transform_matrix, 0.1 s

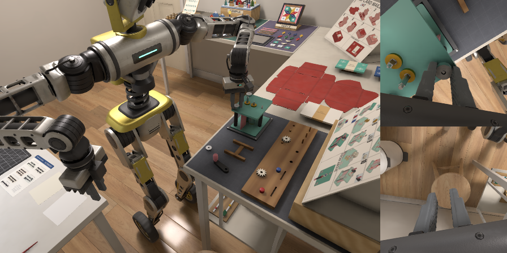R 301 -358 194, 0 0 -100, -50 87 0, 20. L 292 258 126, 0 0 -100, -65 -76 0, 22. Base. Camera 763 -420 715, -57 50 -65, 71 70 -8
right matrix: -0.868 -0.497 0.001 0.301 -0.497 0.868 0.002 -0.358 -0.002 0.002 -1.000 0.194; gripper: 0.020
left matrix: 0.761 -0.649 -0.001 0.292 -0.649 -0.761 -0.002 0.258 0.001 0.002 -1.000 0.126; gripper: 0.022
base: 0.000 0.000 0.000

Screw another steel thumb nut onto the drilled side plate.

right matrix: -0.868 -0.497 0.001 0.301 -0.497 0.868 0.002 -0.358 -0.002 0.001 -1.000 0.194
left matrix: 0.695 -0.719 -0.001 0.292 -0.719 -0.695 -0.002 0.258 0.001 0.002 -1.000 0.125; gripper: 0.001
